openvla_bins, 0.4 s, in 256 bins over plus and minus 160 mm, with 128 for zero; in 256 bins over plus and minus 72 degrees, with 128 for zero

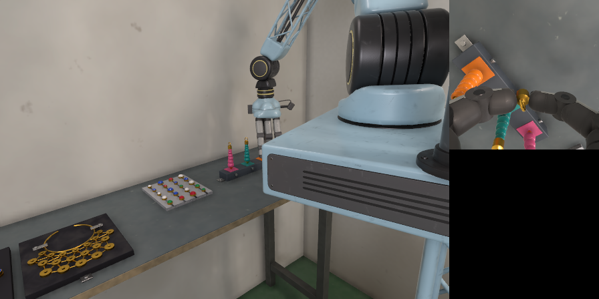R 157 -20 1117, 7 95 31, 0 32 -95, 11, tips 0 -20 157, 30 101 174, 0 14 159, -30 103 173. Base. Camera 457, -7 -95 -31

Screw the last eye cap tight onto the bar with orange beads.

122 93 162 125 80 112 0 128 128 128 128 125 129 128 128 128 128 124 130 128 128 128
